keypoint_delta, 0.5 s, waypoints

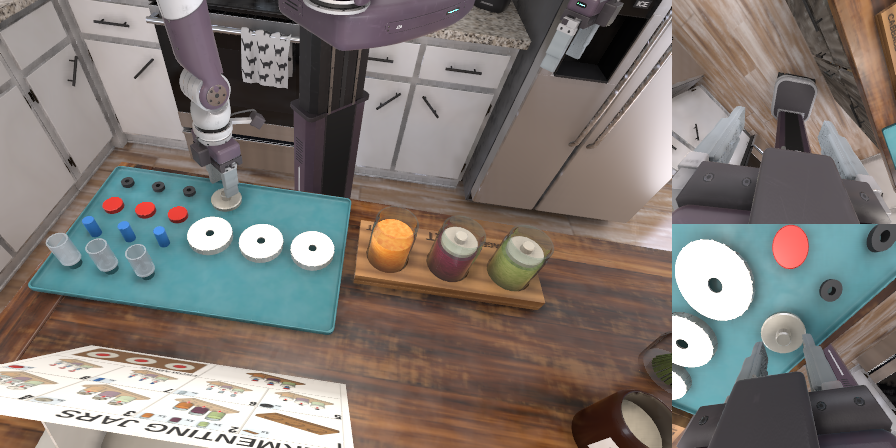R -194 581 590, -1 100 -1, -69 0 72, 46. L 492 341 766, 0 100 0, -77 0 -63, 94. Base. Camera 641, 6 76 64, 100 -8 0

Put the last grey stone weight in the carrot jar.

R499529499 L500500500499500500499500500 B500500500
